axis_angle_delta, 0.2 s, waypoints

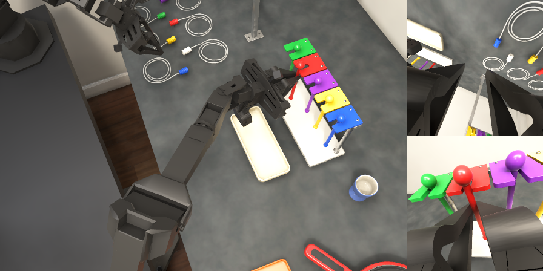R 663 -104 146, 95 3 -31, 3 -100 0, 7. L 413 119 178, 51 -19 -84, 7 98 -19, 31. Camera 311 -457 831, 13 42 -90, 89 -44 -8

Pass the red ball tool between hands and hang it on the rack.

right position: 0.9 -0.1 -0.1; rotation: -0.19 -0.39 0.90 0.5; gripper: 0.0
left position: 0.0 0.0 0.0; rotation: -0.52 0.68 0.52 0.1; gripper: 3.0
